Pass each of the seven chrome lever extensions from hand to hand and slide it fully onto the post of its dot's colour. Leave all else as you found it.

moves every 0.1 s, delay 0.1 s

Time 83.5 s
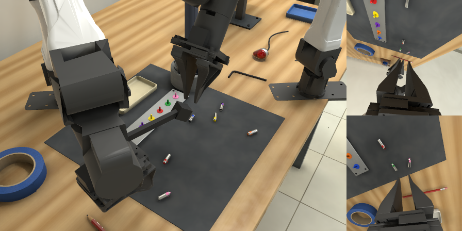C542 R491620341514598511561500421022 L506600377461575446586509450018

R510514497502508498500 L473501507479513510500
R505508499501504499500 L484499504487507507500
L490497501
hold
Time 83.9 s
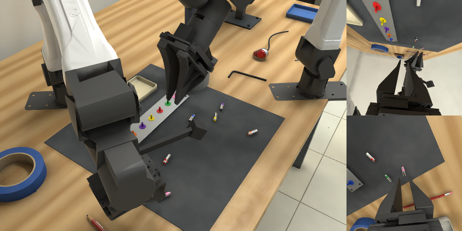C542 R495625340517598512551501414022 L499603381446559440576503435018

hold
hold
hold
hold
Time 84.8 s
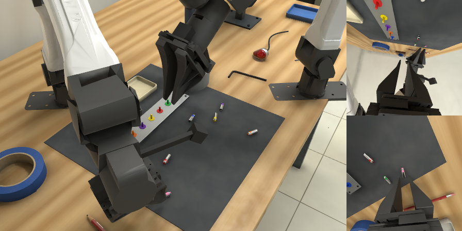C542 R495627340516598511551501414022 L497603381444555439575504434018

R500507499
R500504499
R500503499500501501478
hold
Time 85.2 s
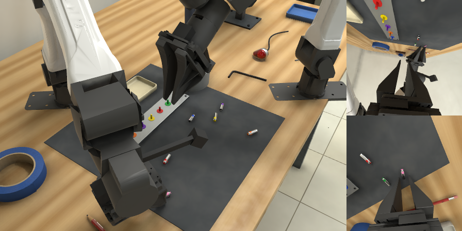C542 R495629340516598511551501414022 L497603381444555439575504434018

hold
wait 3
R499491506503498498500 L496498497499502501500
R499479516507495495500 L492499494500503501500
R501466530512490486500 L489502492
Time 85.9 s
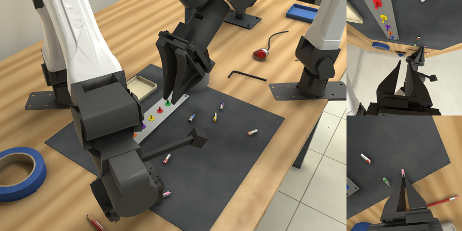C542 R495629340515598511551502414007 L497603381444555439575503434018

R504458545516484476500 L487504490
R501458558521481469500 L489504491
R498461567524480466500 L491503493
R496464569525481466500 L493501496499501501500
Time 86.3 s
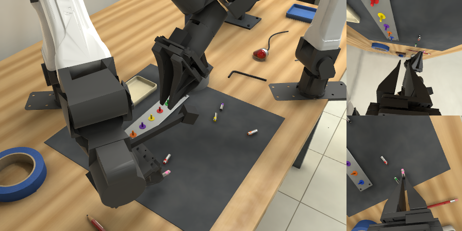C542 R494621348527594523559503419007 L496604378444556440575504434018

R495467565524483468500
R496475550519488476500
R498483534514493484500
R499489519
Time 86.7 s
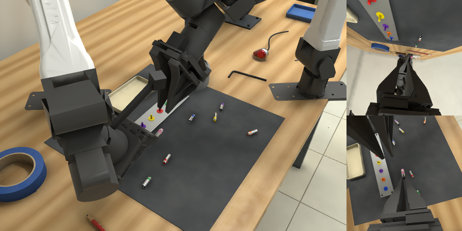C542 R492614366544576549571504430007 L494605377443556440574504433018

R500494510
hold
hold
hold
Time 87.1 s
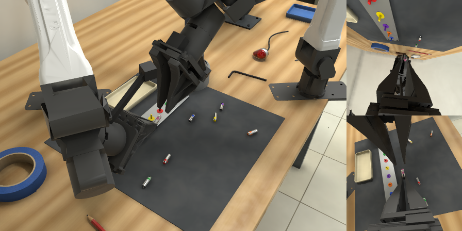C542 R492612370547569555573503432007 L494605377443556440574504433018

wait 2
L495498497499501502500
L493500494
L490502491499500503500
L489504489
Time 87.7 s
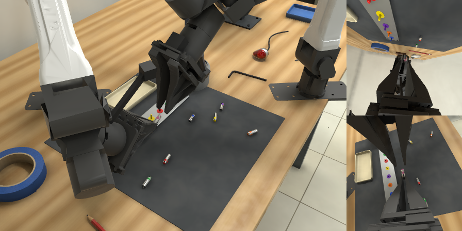C542 R492612371548569555573503432007 L494606376443556439575504433018

L490504490499500502500
L492503493
hold
hold
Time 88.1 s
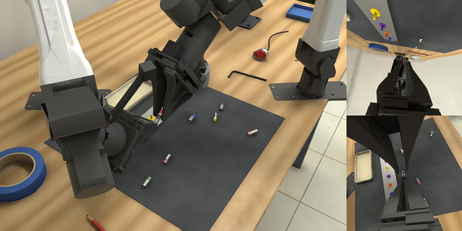C542 R492612371548569555573503432007 L492608374444555439575504434018

hold
L497499499500501501482
hold
L498499499500501500500
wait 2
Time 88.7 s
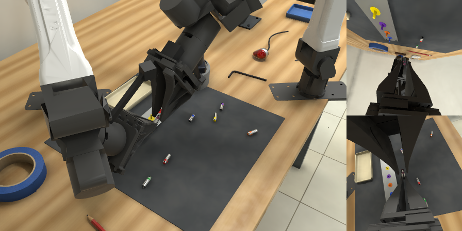C542 R492612371548569555573503432007 L492608373443555439575505434018

hold
R501498501
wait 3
R501498501501500499511
hold
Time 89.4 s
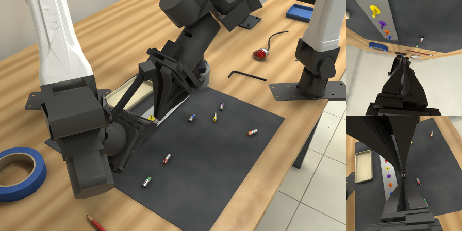C542 R492612371547569555574503432007 L492607373443555439575505434007

hold
hold
R498499500 L501501502500500499500
R493500497500498501500 L507502505502500497500
R489505489495496505500 L513506515505503491500
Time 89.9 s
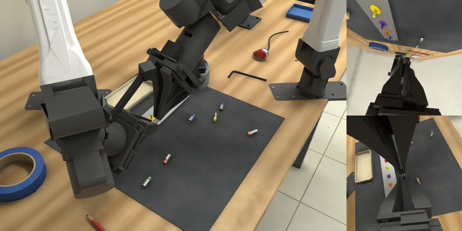C542 R492612370548569555573503432018 L492607374443555439575505434007

R487512475487495512500 L521511527510509482500
R486521464479492519500 L525514541515516474500
R486527454471489524500 L528517553520522466500
R488532447466488527500 L530518561522526461500
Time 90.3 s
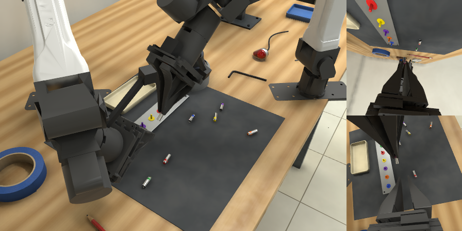C542 R490613364540578548576501435018 L494607379445564447570501429007

R491532445464488526500 L532519565524527458500
R493531451468489522500 L535518566525527456500
R496528464477492516500 L535515564525527457500
R497523477 L533515561524526459500
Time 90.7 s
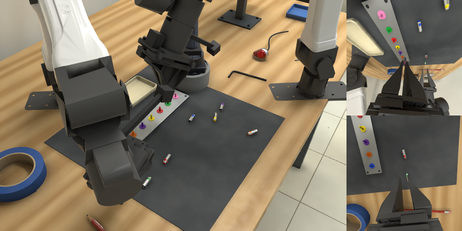C542 R489621351517595525584500446018 L495610395460587473550496414007

R498516487 L528515556522525462500
R498510493 L520516546518521469500
L511516534513515478500
L507514521
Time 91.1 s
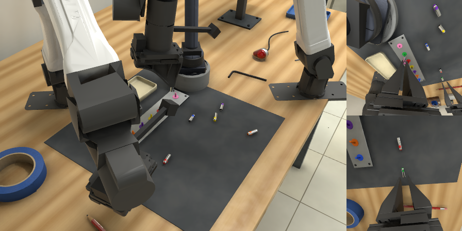C542 R488625347510598517586500448018 L499615410486599496529500404007

L504511512
L503507505
hold
hold
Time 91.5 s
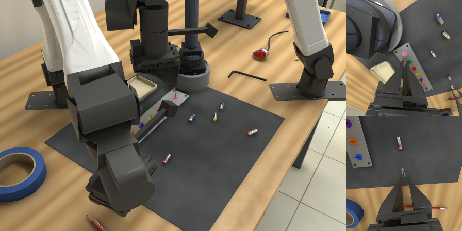C542 R488625347510598517586500448018 L500618414495600501525503403007

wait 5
L500501501501501501500
L499501500501500502500
L499502501
L499502501
L499503501
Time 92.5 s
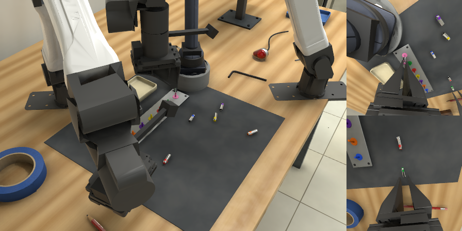C542 R488626347510598517586500448018 L500619414495600502525503403007

L499505501
L498506500
L497507500
L498508500
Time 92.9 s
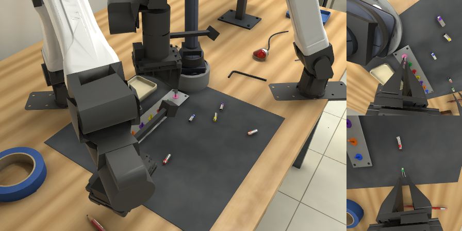C542 R488626347510598517586500448018 L501620414494600502525503403007

L499509500501501500500
hold
hold
L501502500500500499500
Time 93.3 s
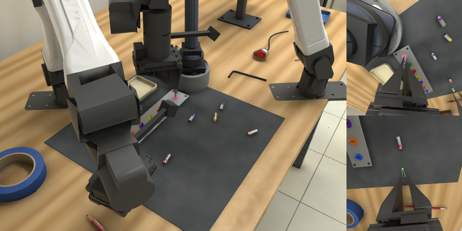C542 R488626347510598517586500448018 L501620414494600502525504403007

L503496499
L503494499
L502493499
L501495499500501499500
L501498499
L501500499
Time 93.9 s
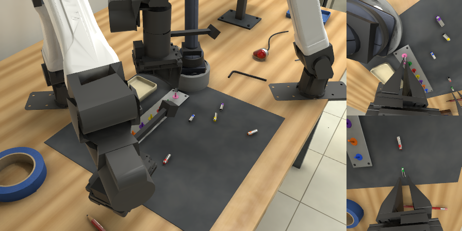C542 R488626347510598517586500448018 L501619414494600502525504403007

L501501499
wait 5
L500501500
hold
L498502501500500500500
L496502500500500501500
L497504500
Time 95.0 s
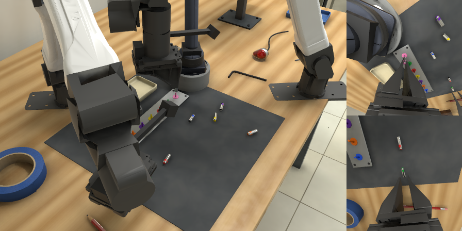C542 R488626347510598517586500448018 L501619414494600502525504403007

L497505500
L497507500
L497509500
L498509500
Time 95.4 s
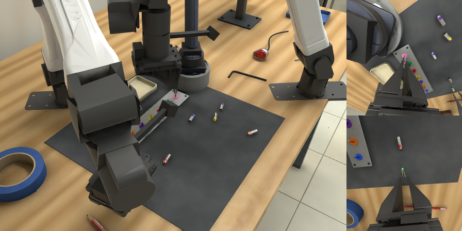C542 R488626347510598517586500448018 L500620414494600502525504403007

L499508500
L499506500500500500500
hold
hold
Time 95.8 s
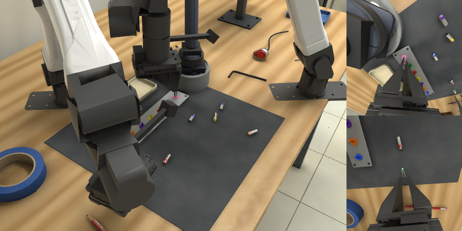C542 R488626347510598517586500448018 L500622414494600502525504403007

hold
L499505499
L499508498499501500500
L500511498498501499500
L501512499
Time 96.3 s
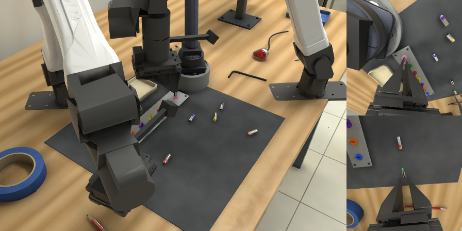C542 R488626347510598517586500448018 L500623414494600502525504403007

hold
hold
L500506497
L499503497499500500518
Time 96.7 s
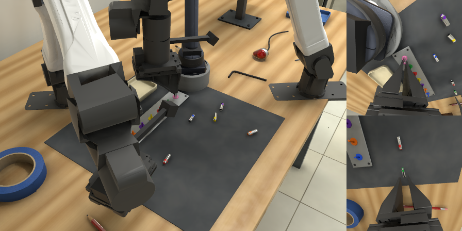C542 R488626347510598517586500448018 L500623414494600502525504403007

L499502497
L499500498
hold
hold
L499500499
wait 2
R501506497500500500504 L503494499500500499500
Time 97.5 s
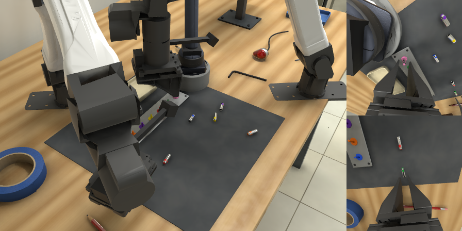C542 R488626347510598517586500448018 L500624414494600502525503403025

R501510496499500499500 L506488499500500498500
R500512497500500499500 L508479499
R500511500501500499478 L508473499
R500508500 L505475499
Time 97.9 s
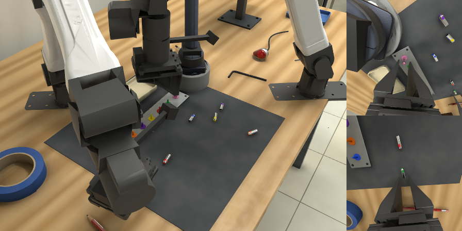C542 R488627347510598517585501448022 L501622413494600502525503403025

L502481498500501500500
L502488499
R501503500500499499500
hold
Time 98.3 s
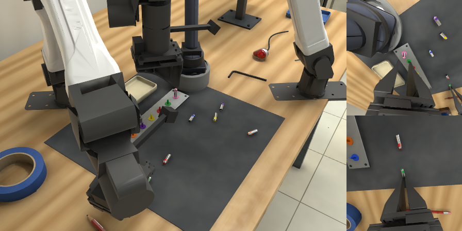C542 R488629347510598518585501448007 L501616413494600502525503403025

hold
hold
R500503500
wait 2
R500490508504500499500 L492497490496495508493
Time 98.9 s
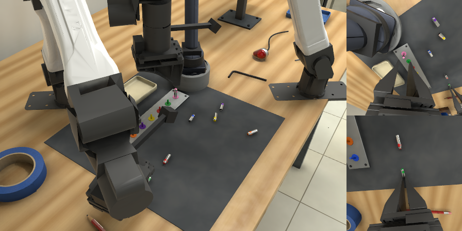C542 R488629347511598518585500448007 L501615413495600502525503403025

R501477516509502497500 L484495479491489516500
R507465525515505490500 L478490465485482526500
R513458534522508483500 L474483454480476534500
R515458543528511478500 L473477446477473540500
